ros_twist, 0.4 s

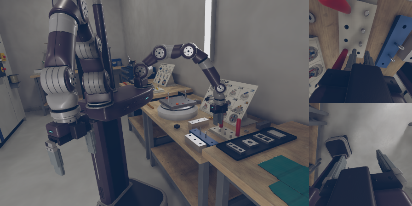R 270 -480 254, 0 0 -100, 0 -100 0, 94. L 507 303 78, -1 1 -100, -61 -79 0, 26. Base. Camera 685 -720 537, -50 81 -30, 86 50 -6

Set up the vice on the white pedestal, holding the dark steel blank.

right_twist: {linear: {x: 0.000, y: -0.001, z: 0.000}, angular: {x: 0.00, y: 0.00, z: 0.00}}
right_gripper: {position: 0.094}
left_twist: {linear: {x: 0.025, y: -0.013, z: -0.009}, angular: {x: 0.00, y: 0.00, z: 0.00}}
left_gripper: {position: 0.026}
cmd_vel: {linear: {x: 0.000, y: 0.000}, angular: {z: 0.000}}
